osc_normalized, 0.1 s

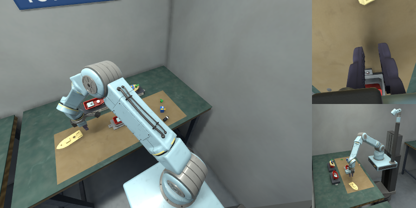R 558 295 68, 0 0 -100, 100 5 0, 18. Base. Camera 8 145 714, 58 -34 -74, -50 -86 0

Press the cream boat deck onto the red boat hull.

[0.011, 0.116, -0.009, -0.001, 0.001, 0.083, 0.49, 0.000, 0.000, 0.000]
